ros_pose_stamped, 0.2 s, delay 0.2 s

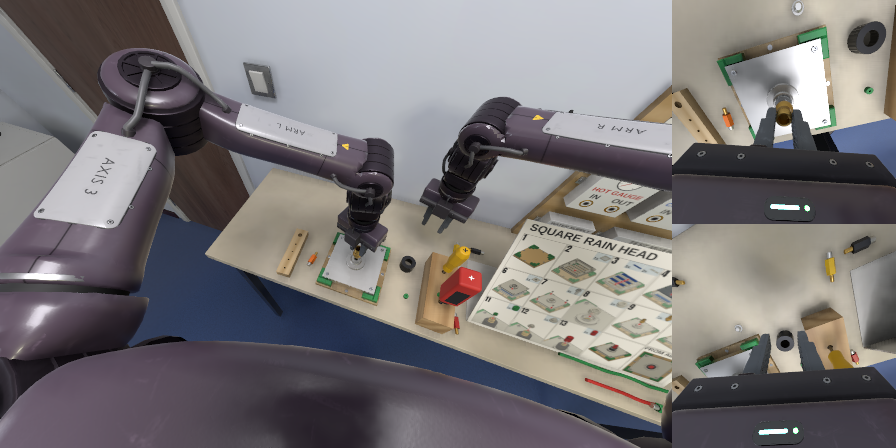R 514 -190 149, 0 0 -100, -48 -88 0, 34. L 430 0 112, 0 0 -100, -52 -86 0, 19. Base. Camera 129 10 636, 58 9 -81, 16 -99 0
right_pose: {position: {x: 0.5140, y: -0.1904, z: 0.1494}, orientation: {x: 0.969, y: -0.247, z: 0.000, w: 0.000}}
right_gripper: {position: 0.0338}
left_pose: {position: {x: 0.4300, y: -0.0004, z: 0.1120}, orientation: {x: 0.963, y: -0.269, z: 0.000, w: 0.000}}
left_gripper: {position: 0.0194}
base: {forward: 0.0000, left: 0.0000, turn_left: 0.000}

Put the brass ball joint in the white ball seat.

right_pose: {position: {x: 0.5140, y: -0.1895, z: 0.1495}, orientation: {x: 0.969, y: -0.247, z: 0.000, w: 0.000}}
left_pose: {position: {x: 0.4288, y: 0.0004, z: 0.1115}, orientation: {x: 0.963, y: -0.269, z: 0.000, w: 0.000}}
left_gripper: {position: 0.0136}
base: {forward: 0.0001, left: 0.0001, turn_left: 0.000}
